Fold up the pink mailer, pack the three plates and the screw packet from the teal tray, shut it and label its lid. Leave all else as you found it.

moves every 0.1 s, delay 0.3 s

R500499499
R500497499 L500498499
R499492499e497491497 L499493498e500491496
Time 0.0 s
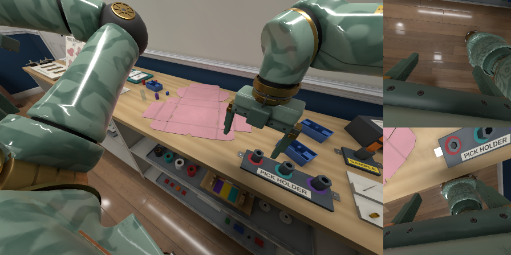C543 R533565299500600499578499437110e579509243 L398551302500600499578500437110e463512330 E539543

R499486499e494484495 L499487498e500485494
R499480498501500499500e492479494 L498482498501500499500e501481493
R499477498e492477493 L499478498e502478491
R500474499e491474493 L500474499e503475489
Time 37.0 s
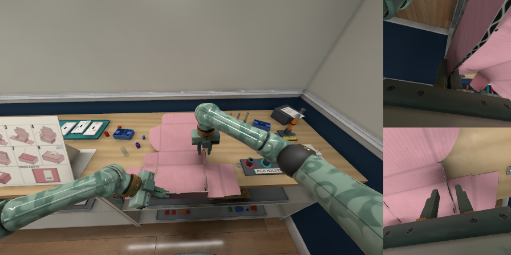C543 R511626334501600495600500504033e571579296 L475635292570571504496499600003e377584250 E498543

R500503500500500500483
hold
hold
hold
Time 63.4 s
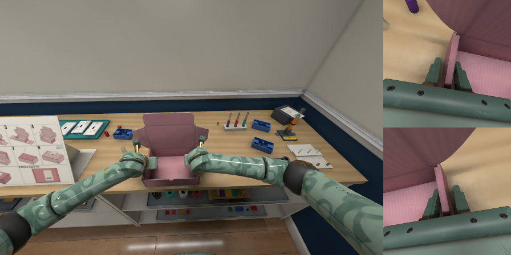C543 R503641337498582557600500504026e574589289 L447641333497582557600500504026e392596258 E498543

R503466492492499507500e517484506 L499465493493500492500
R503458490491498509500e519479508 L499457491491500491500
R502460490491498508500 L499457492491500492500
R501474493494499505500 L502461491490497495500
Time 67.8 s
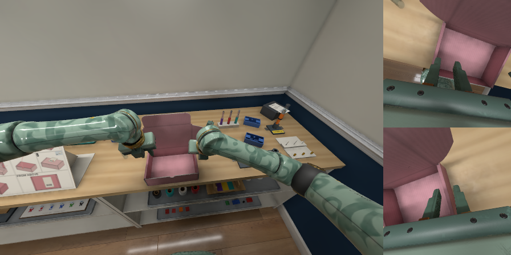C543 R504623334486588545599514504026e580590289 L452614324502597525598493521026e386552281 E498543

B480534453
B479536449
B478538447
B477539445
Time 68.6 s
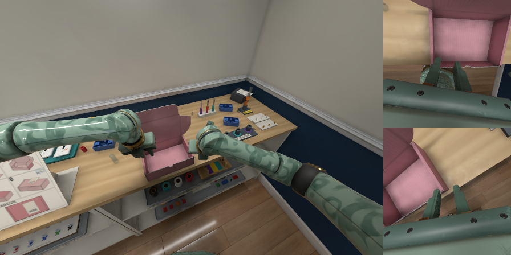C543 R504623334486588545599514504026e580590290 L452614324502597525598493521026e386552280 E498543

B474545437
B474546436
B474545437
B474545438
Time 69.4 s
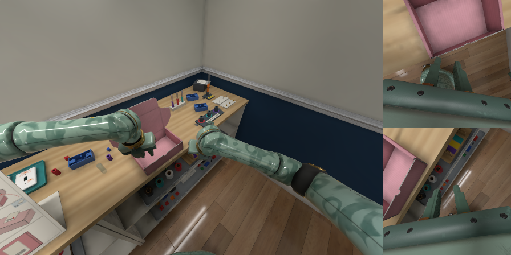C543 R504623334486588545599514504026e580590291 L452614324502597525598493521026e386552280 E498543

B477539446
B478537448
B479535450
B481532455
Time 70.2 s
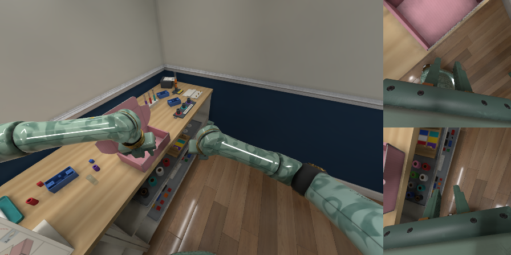C543 R504623334486588545599514504026e580590289 L452614324502597525598493521026e386552281 E498543

B489518474
B491514479
B493511484
B495508489
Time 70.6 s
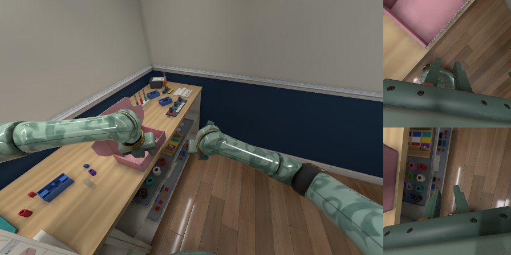C543 R504623334486588545599514504026e579590287 L452614324502597525598493521026e386552282 E498543

B497505494
hold
hold
L479505483497504501523
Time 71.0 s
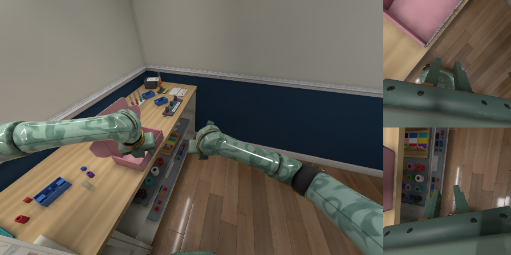C543 R504623334486588545599514504026e580590287 L452614324502597525598493521026e386552281 E498543

L456511466495508503540
L445513459494510503528
L445512461493509503518
L443510467494503502500
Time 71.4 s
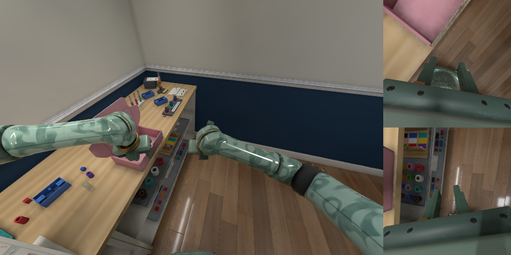C543 R504623334486588545599514504026e579590287 L445615319501598522598495517058e382552278 E498543

L441508474496495502500
L439506479497486501500
L439504484499478500500
L437503488500475501500
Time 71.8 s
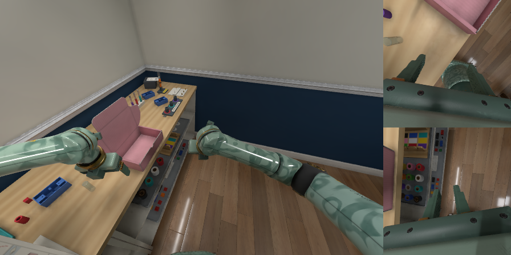C543 R504623334486588545599514504026e579590287 L421620304500599514600499510084e367551256 E498543

L436502491500475501500
L438502492499474500500
L440502493500474500500
L439503495500476501500
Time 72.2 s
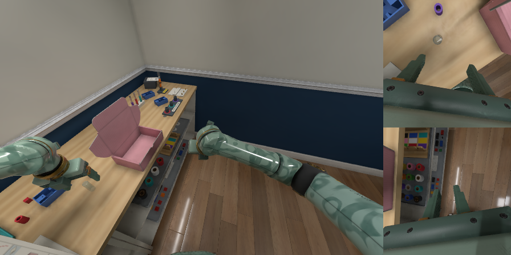C543 R504623334486588545599514504026e579590287 L394622297495599512591500541084e360547234 E498543

L439505498500478501500
L435509503500483501500
L434513505500488501500
L442513494500489500500
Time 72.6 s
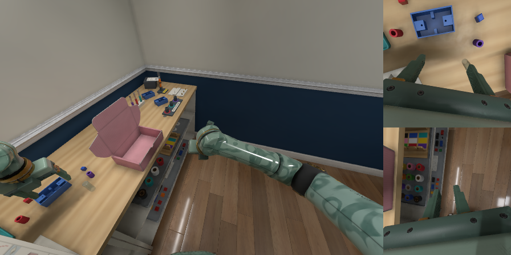C543 R504623334486588545599514504026e579590287 L367623295491599508570500572084e359544224 E498543

L453510480500490500500
L465507466501490501500
Re500500500 L473505457501490501500e501494473
L476503449500490501500e503492465
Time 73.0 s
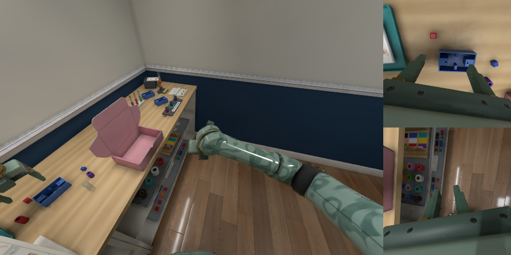C543 R504623334486588545599514504026e580590287 L340629293491599506553500585084e360545225 E498543

L478503443500490500500e505490463
L478503438500490500500e507488463
L480502442500491500500e507491469
L488500465499495500500
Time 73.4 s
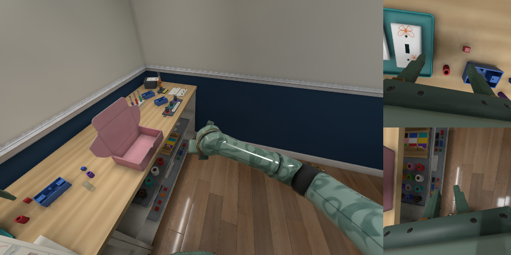C543 R504623334486588545599514504026e579590287 L328631273489599505540500592084e360542214 E498543

L496500489
L500500500
hold
L500502500500500500495
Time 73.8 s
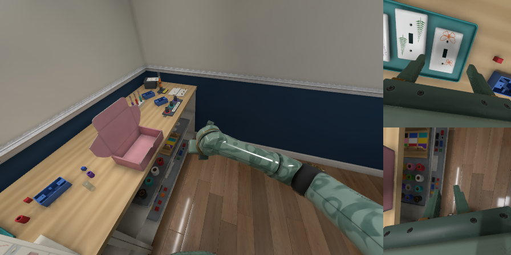C543 R504623335486588545599514504026e579590287 L321632254488599504530500595084e363538202 E498543

L499519499
L497535499
L496536501
L497527501
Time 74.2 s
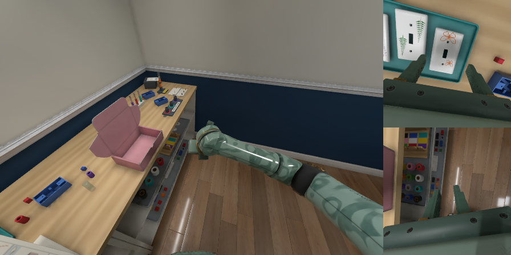C543 R504623335486588545599514504026e579590287 L321633254488599504530500595079e363538202 E498543

L499514499
L500503499500500501492
hold
L500499499500500500492
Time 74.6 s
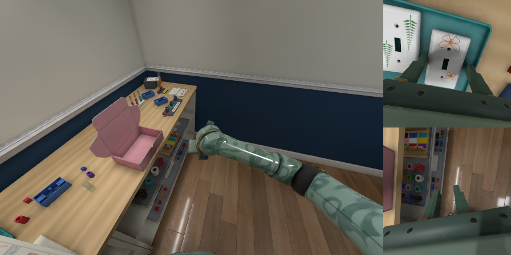C543 R504623334486588545599514504026e580590287 L320647253489599503530500595079e361543211 E498543

hold
L499500498
hold
L500500500500500500492
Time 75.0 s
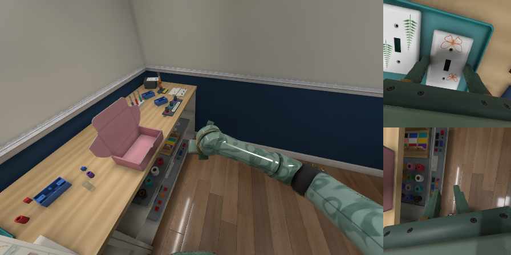C543 R504623334486588545599514504026e579590287 L320647253488599503530500595069e360543212 E498543

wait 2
L500486500
L501470500
L503457504
L505453511500501500500e505492480
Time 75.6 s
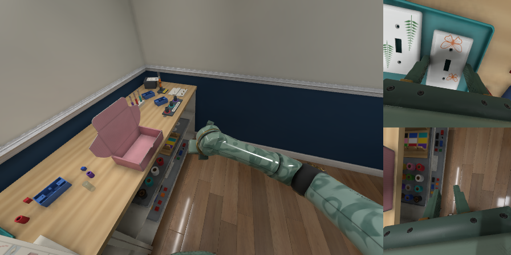C543 R504623334486588545599514504026e579590287 L319647253488599503530500595069e360543212 E498543

L510467526500504500500
L516485540500507500500
L521498551500509500500
L523503556500510500500
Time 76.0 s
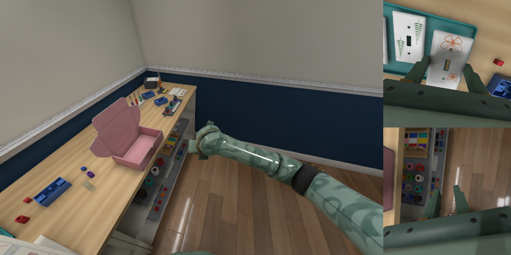C543 R504623335486588545599514504026e579590287 L321631255488599503531500595069e362539203 E498543

L524503553500510500500
L525501546501509500500
L530499539501509500500
L537496531500510500500
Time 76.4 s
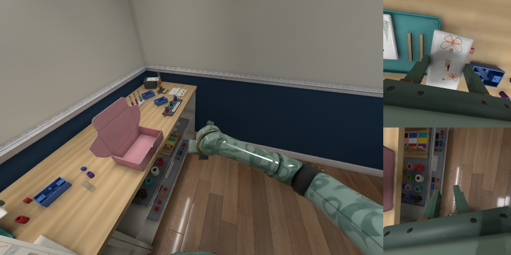C543 R504623334486588545599514504026e579590287 L329628276488599505543501590069e360541214 E498543

L547491516500510500500
L557488502500511499500
L563488496500513499500
L565490497500516499500
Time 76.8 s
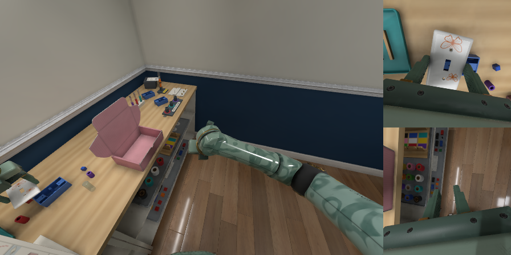C543 R504623334486588545599514504026e579590287 L342628294489599506555501583069e360545225 E498543

L562494501500520499500
L558496504500523499500
L558497505499524499500
L559498506500524500500
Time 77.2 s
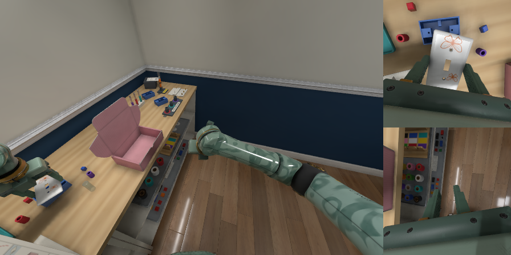C543 R504623335486588545599514504026e579590287 L368623295490599509571500571069e359544224 E498543

L560498509500525500500e505508536
L559498512500524500500e509508543
L552498519500524500500
L544500526500523499500
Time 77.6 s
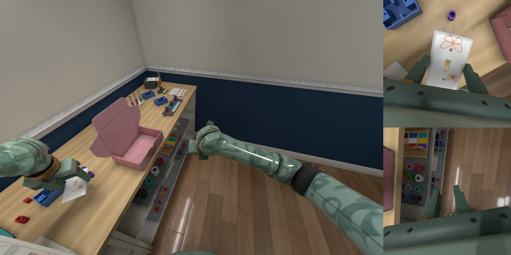C543 R504623334486588545599514504026e579590287 L394622297494599512591500541069e360547233 E498543

L535500535500517499500
L527500542500511500500
L519501550501509500500
L511501557501509499500
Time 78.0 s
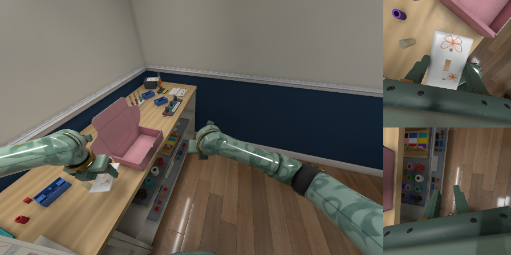C543 R504623334486588545599514504026e579590287 L417621306499599512600500505069e365551252 E498543

L507501560501509499500
L506501562501508500500
L506502562501508501500
L505504560502508500500
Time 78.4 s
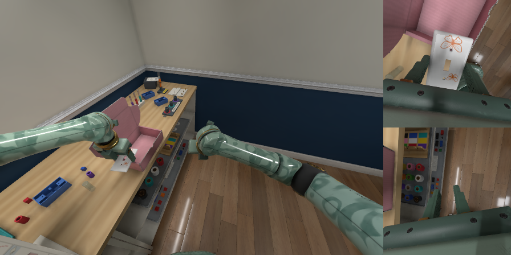C543 R504623334486588545599514504026e579590287 L426622327501599511599500489069e376555270 E498543

L503513546502506500500
L500521528502504501500
L499515513
L498505504501500500500
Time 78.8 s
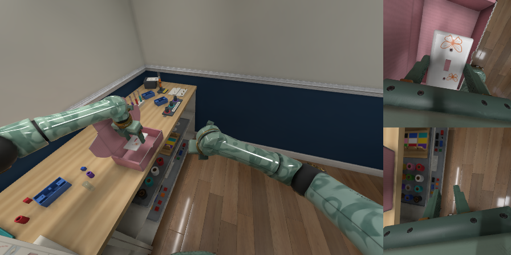C543 R504623334486588545599514504026e579590287 L429624354503599511597499476069e393558286 E498543

hold
hold
L499500499
hold
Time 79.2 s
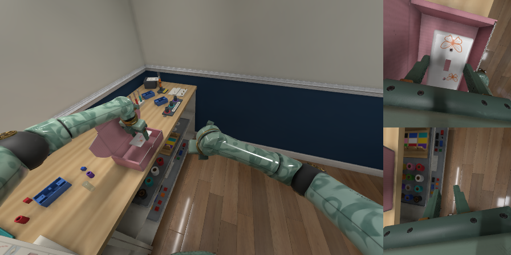C543 R504623334486588545599514504026e579590287 L429629362503599512596500472069e401562290 E498543

L500509500
L501526500
L502537500
L502537501
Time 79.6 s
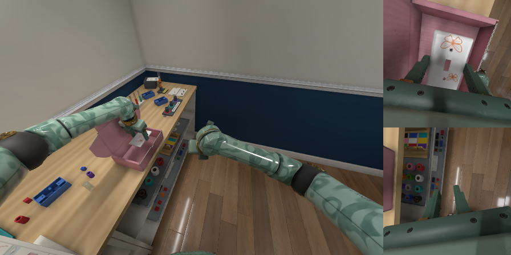C543 R504623334486588545599514504026e579590287 L429630362503599512596500472069e400562290 E498543

L502531500
L501521500
L500512500500500500510
L500504500500500500500
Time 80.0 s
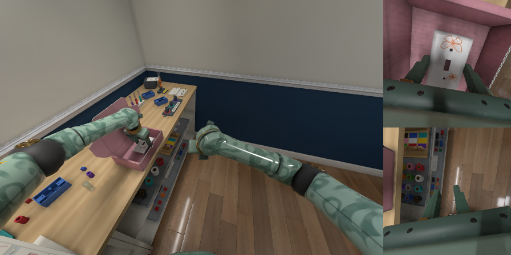C543 R504623334486588545599514504026e579590287 L430645362503599512596500472069e406569290 E498543

hold
L500501499
hold
hold
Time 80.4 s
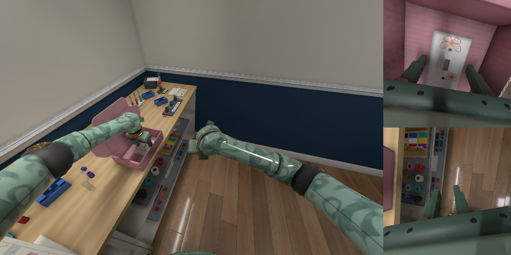C543 R504623334486588545599514504026e579590287 L430650363503599512596500472079e409572291 E498543

L500473499e486484500
L500446498e475470500
L498437494500499500500
L498446485
L496465467499495500500
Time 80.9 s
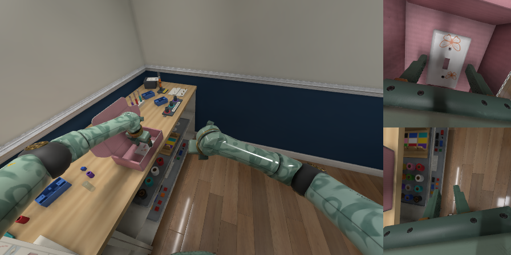C543 R504623334486588545599514504026e579590287 L430645362503599512596500472079e407569290 E498543

L494483449499492500503
L492493438499491500500
L492496434499490499500
L492498433499490499500
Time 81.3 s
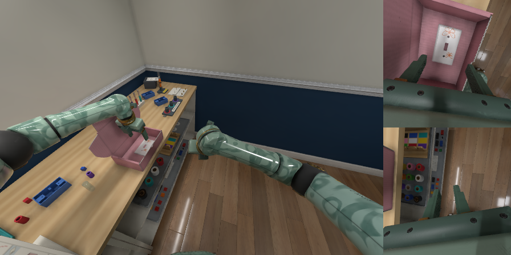C543 R504623334486588545599514504026e579590287 L429624355503599513597501476079e393558286 E498543

L490498435499490500500
L485499440499490500500
L478499448499489500503
L468499456498484500500
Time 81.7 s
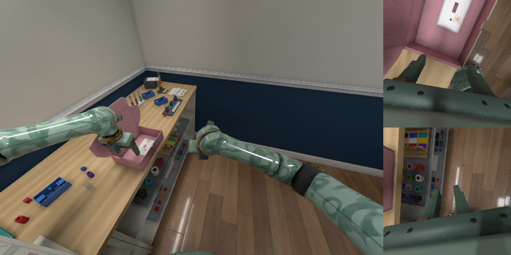C543 R504623334486588545599514504026e579590287 L426622328501599513599500490082e376555270 E498543

L459500464498479500500
L449501474499476499500
L442501482500474500500
L438501487500473500500
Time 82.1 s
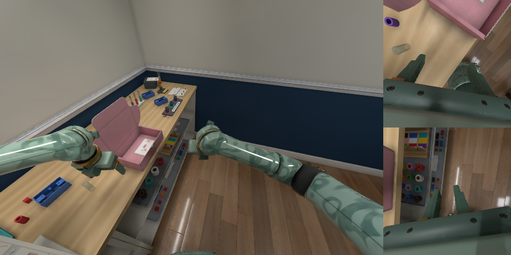C543 R504623334486588545599514504026e579590287 L416621306499599513600500509085e365552251 E498543

L437501490499474500500
L438502492499474500500
L440503494500474501500
L437506495500478501500
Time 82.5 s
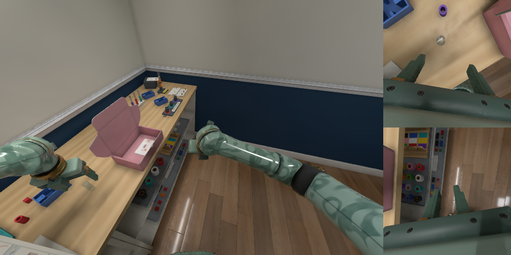C543 R504623334486588545599514504026e579590287 L392622297495599512589499546085e360546231 E498543

L433508496500482501500
L432510496500486501500
L436512493500489500500
L447511482500491500500
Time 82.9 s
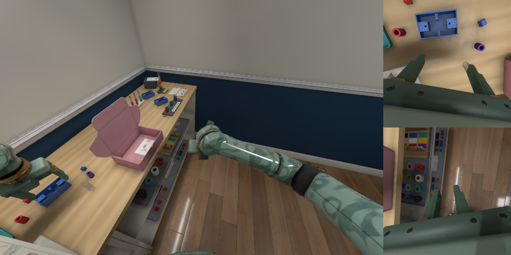C543 R504623334486588545599514504026e579590287 L365623294491599508566500575085e359543223 E498543

L457508469500492501500
Re500499500 L466505459501492501500e501495477
L472503453501492501500e502494471
L476503447500493501500e504492468
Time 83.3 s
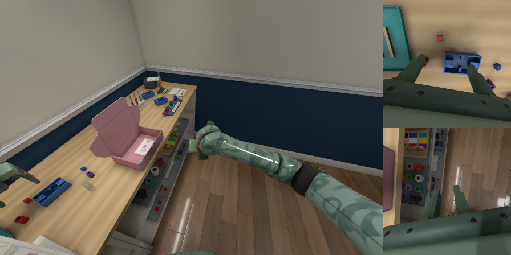C543 R504623334486588545599514504026e580590287 L337628289490599506551500586085e360544222 E498543

L477502441499493500500e506490467
L477501439500492500500e507492468
L477501438500492500500
L477502438500493500500
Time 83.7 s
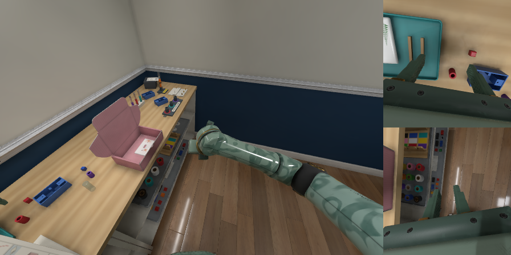C543 R504623335486588545599514504026e579590287 L324631269489599505540500592085e361541211 E498543

L479501443500493500500
L487500465
L496500488
L500500499499499501500
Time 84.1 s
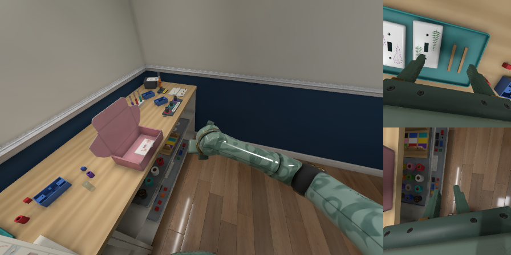C543 R504623334486588545599514504026e579590287 L314631242489599504529500596085e364537198 E498543

hold
L500500501500500500500
L500500500
hold
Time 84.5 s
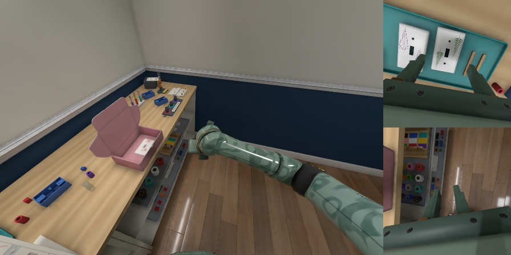C543 R504623334486588545599514504026e579590287 L311631233488599503525500597085e365537195 E498543

L500502500500500500496
L498518501
L496535502e492519519
L495536503e493520520
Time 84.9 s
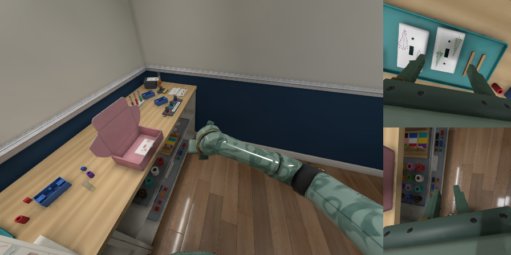C543 R504623334486588545599514504026e579590287 L311632233488599503525500597085e365537195 E498543

L496526502
L498513500
L500503499500500501492
L500500499
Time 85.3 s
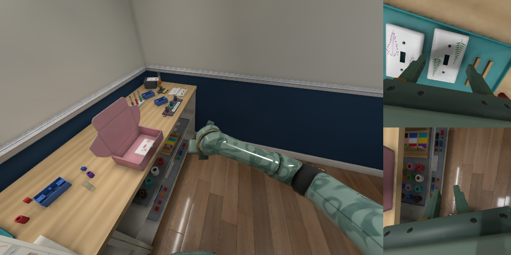C543 R504623334486588545599514504026e580590287 L310644234488599503525500597081e363543201 E498543

L500500499500500500497
hold
L500499499500500500492
hold
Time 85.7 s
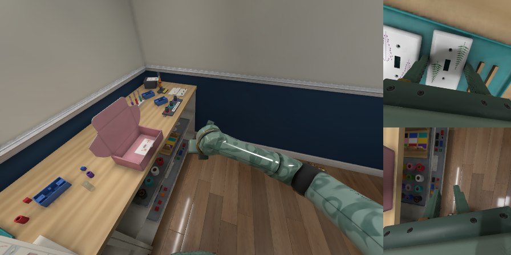C543 R504623334486588545599514504026e579590287 L309647233488599503525500597073e362545204 E498543

L500499499500500500492
hold
hold
L501486500
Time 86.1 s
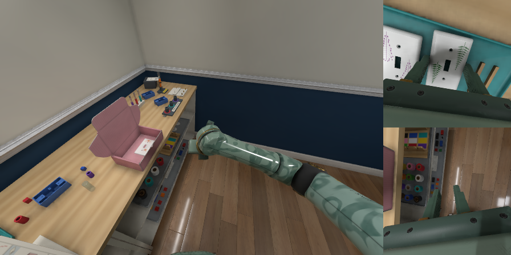C543 R504623334486588545599514504026e579590287 L309647233488599503525500597069e362545204 E498543

L501470501
L503457504
L506452512500501499500
L512467527500503499500
L518486543500506500500e496499510
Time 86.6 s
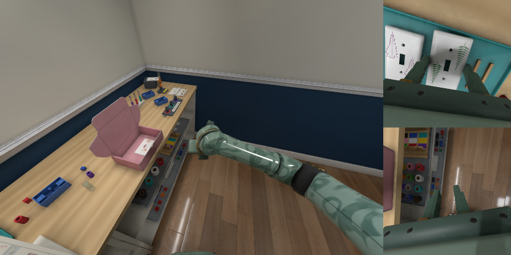C543 R504623334486588545599514504026e580590287 L309641233488599503525500597069e363542200 E498543

L522498554500508500500
L524502558500508500500
L525504559500507500500
L525503559500507500500
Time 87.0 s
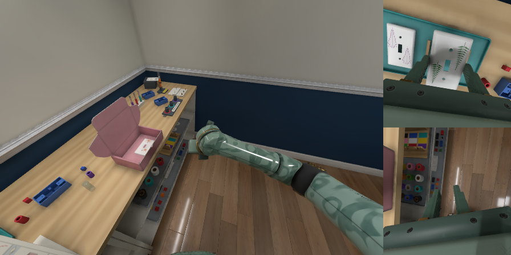C543 R504623334486588545599514504026e579590287 L314627245488599504530500595069e364537198 E498543

L526502554501508500500
L528501548501508500500
L532498542500508500500
L538496535500508500500
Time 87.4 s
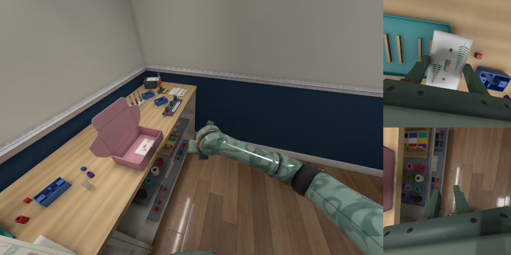C543 R504623334486588545599514504026e579590287 L324628271488599504540501591069e360540212 E498543

L548492523501509500500
L558488512501510499500
L566488505500511499500
L569490502499514499500
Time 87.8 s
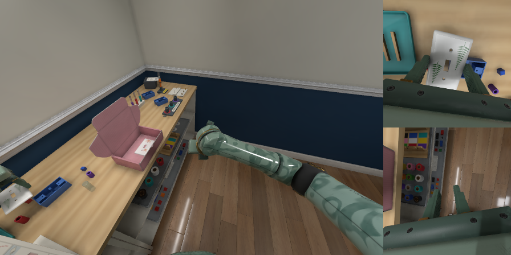C543 R504623334486588545599514504026e579590287 L338628290489599506551501586069e360544223 E498543

L565493503499519500500
L559496504500524499500
L559497505500526499500
L561497507500526499500
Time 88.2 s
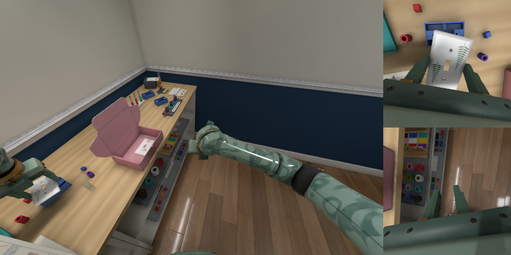C543 R504623334486588545599514504026e579590287 L366623294490599509566500575069e359543223 E498543

L563498509500526500500e505511536
L561499512500525500500e508510542
L554498518500526500500
L547499524499525500500
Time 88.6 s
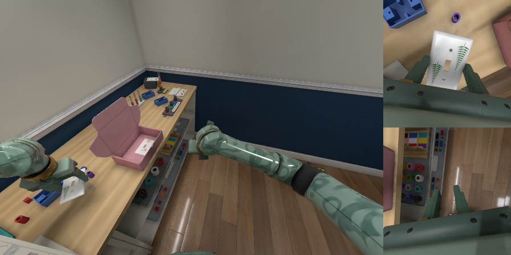C543 R504623334486588545599514504026e579590287 L389622297493599511587500550069e360547231 E498543

L538499533500519499500
L530500542500512499500
L520500551501510500500
L513500558501510500500
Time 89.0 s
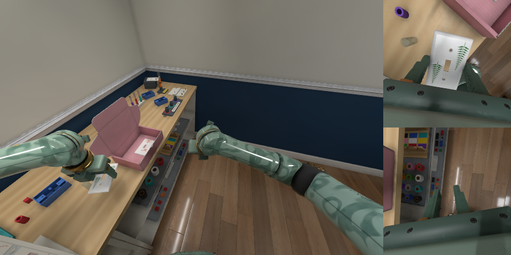C543 R504623334486588545599514504026e579590287 L416621305498599512600501508069e365552251 E498543

L509500562501509500500
L507501563501509500500
L506501564501509500500
L506502561502508500500
